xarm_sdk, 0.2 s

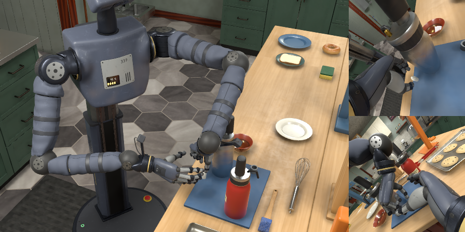R 486 111 129, -2 98 -17, 100 3 0, 96, tips 15 -9 124, 21 103 125, 4 104 125, -13 103 122, -28 101 104. L 476 177 79, 1 0 -100, 92 -39 1, 35, tips 15 -22 124, 23 -72 125, 6 -72 125, -9 -41 66, -21 -39 59. Base. Camera 1365 -476 1106, -70 41 -59, 50 87 1
right.set_servo_cartesian([485.5, 110.6, 129.1, 178.4, -80.0, 93.0])
right.set_gripper_position(850)
right.move_thumb(14.8, -9.5, 123.8)
right.move_index(20.8, 103.1, 125.1)
right.move_middle(3.6, 103.5, 125.4)
right.move_ring(-12.8, 103.4, 121.6)
right.move_little(-28.0, 101.4, 103.9)
left.set_servo_cartesian([475.6, 176.9, 79.1, 179.7, -0.1, 66.8])
left.set_gripper_position(314)
left.move_thumb(15.1, -21.7, 124.2)
left.move_index(23.4, -72.0, 125.4)
left.move_middle(6.4, -72.2, 125.1)
left.move_ring(-9.5, -40.6, 65.6)
left.move_little(-21.5, -38.7, 59.3)
base.move(0.0, 0.0, 0.0)

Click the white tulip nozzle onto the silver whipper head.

right.set_servo_cartesian([485.7, 110.4, 129.1, 178.7, -80.1, 92.7])
right.move_thumb(14.9, -9.6, 123.8)
right.move_index(20.8, 103.6, 124.6)
right.move_middle(3.7, 103.7, 125.3)
right.move_ring(-12.7, 103.3, 121.4)
right.move_little(-27.6, 102.3, 103.3)
left.set_servo_cartesian([476.3, 176.9, 63.4, 180.2, 0.2, 66.8])
left.set_gripper_position(233)
left.move_thumb(15.0, -26.2, 124.2)
left.move_index(23.4, -67.5, 125.4)
left.move_middle(6.4, -67.7, 125.1)
left.move_ring(-9.5, -40.6, 65.7)
left.move_little(-21.3, -38.7, 59.1)
